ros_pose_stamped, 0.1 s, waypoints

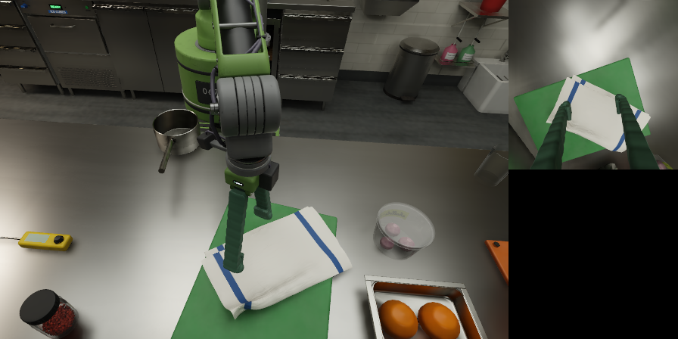R 796 177 81, 0 1 -100, -93 37 1, 116. Camera 1120 204 611, -70 -4 -71, -8 100 2
pose: {position: {x: 0.7960, y: 0.1767, z: 0.0812}, orientation: {x: -0.562, y: 0.827, z: 0.006, w: 0.002}}
gripper: {position: 0.1164}

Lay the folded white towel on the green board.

pose: {position: {x: 0.7786, y: 0.1748, z: 0.0732}, orientation: {x: -0.343, y: 0.939, z: 0.008, w: 0.000}}
